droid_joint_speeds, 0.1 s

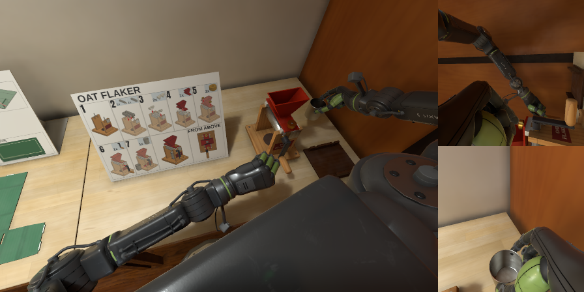R joints 72 106 -109 94 -118 5 -97, 359 -620 912, 47 34 -82, 58 -82 0, 34, tips 15 14 124, 15 80 125, 6 45 63, -10 43 56, -22 42 51. L joints 34 6 -87 103 2 -2 -18, 240 -282 964, 47 -83 -31, 62 56 -55, 0, tips 21 -44 80, 17 -48 125, 6 -44 74, -10 -40 66, -23 -39 60. Torso joints 464. Base. Head -29 56. Camera 82 -39 1421, 49 -27 -83, -49 -87 0

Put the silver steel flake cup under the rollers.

[-1.08, 0.13, 0.61, 0.15, -0.01, -0.51, 0.08, 0.81, 0.000, 0.000, 0.000, 0.000, 0.000, 0.000, 0.000, 0.000, 0.000, 0.000, 0.000, 0.000, 0.000, 0.000, 0.000, -0.01, 0.00, 0.00, 0.00, -0.01, 0.00, 0.00, 1.00, 0.000, 0.000, 0.000, 0.000, 0.000, 0.000, 0.000, 0.000, 0.000, 0.000, 0.000, 0.000, 0.000, 0.000, 0.000, 0.001, 0.000, 0.000, 0.00, 0.00, 0.00]
